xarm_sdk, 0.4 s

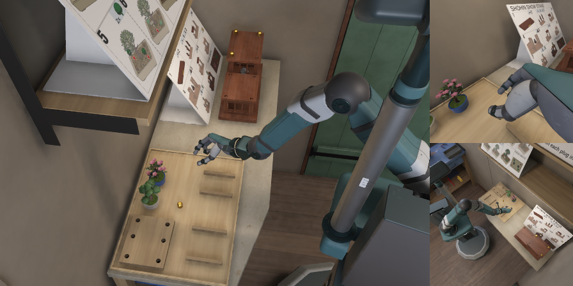R 82 646 955, -48 58 -66, 77 64 0, 18, tips 15 24 124, 16 70 125, 6 44 74. Base. Camera -638 280 2010, 58 25 -77, 39 -92 0
arm.set_servo_cartesian([82.1, 646.4, 954.7, -179.8, -48.8, 129.5])
arm.set_gripper_position(158)
arm.move_thumb(15.0, 23.9, 124.4)
arm.move_index(15.5, 69.6, 125.1)
arm.move_middle(6.3, 43.9, 74.0)
base.move(0.0, 0.0, 0.0)

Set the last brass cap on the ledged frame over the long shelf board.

arm.set_servo_cartesian([-12.5, 636.5, 924.5, -179.4, -49.3, 137.5])
arm.set_gripper_position(157)
arm.move_thumb(15.0, 24.1, 124.1)
arm.move_index(15.4, 69.8, 125.0)
arm.move_middle(6.3, 43.8, 73.6)
